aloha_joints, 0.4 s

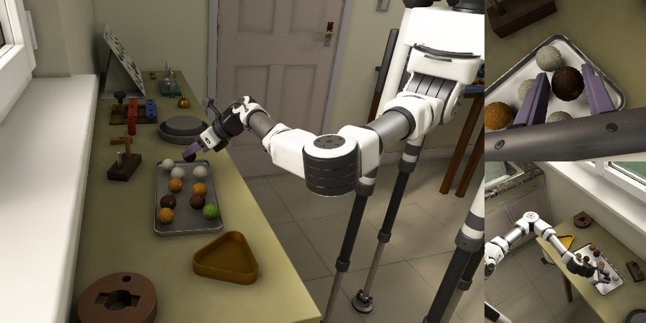R joints -6 81 100 119 146 61 -67, 567 -482 876, 38 -65 -66, -87 -50 -1, 37. Torso joints 641. Camera 1079 306 1352, -59 -65 -48, -76 65 6
[-0.108, 1.421, 1.748, 2.074, 2.557, 1.057, -1.175, 0.34, 0.641]

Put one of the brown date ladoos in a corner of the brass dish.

[-0.359, 1.472, 1.734, 2.261, 2.508, 1.091, -1.183, 0.32, 0.641]
